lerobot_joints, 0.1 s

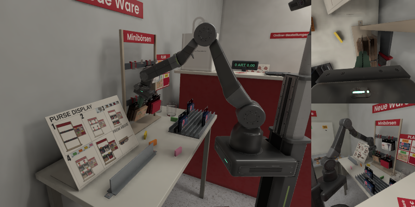R joints 19 40 76 -5 45 -76, 617 -279 186, 29 -17 -94, 82 -47 34, 1. Torso joints 523. Base. Camera 534 813 524, -2 -96 -29, -100 2 1
{"j1.pos": 19.3, "j2.pos": 39.8, "j3.pos": 75.9, "j4.pos": -5.2, "j5.pos": 44.8, "j6.pos": -76.4, "grip.pos": 1, "t1.pos": 523.1, "forward.pos": 0.0, "left.pos": 0.0, "turn_left.pos": 0.0}

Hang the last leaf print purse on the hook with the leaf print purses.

{"j1.pos": 19.3, "j2.pos": 39.8, "j3.pos": 76.0, "j4.pos": -5.3, "j5.pos": 44.8, "j6.pos": -76.4, "grip.pos": 13, "t1.pos": 523.1, "forward.pos": 0.0, "left.pos": 0.0, "turn_left.pos": 0.0}
